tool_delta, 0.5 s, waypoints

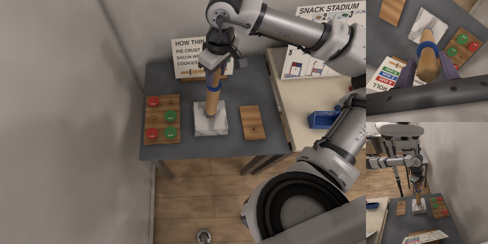R 65 478 377, 0 100 0, -71 0 -71, 46. Camera 809, -7 90 42, 100 8 0

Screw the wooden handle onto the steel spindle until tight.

R500500501500500532477
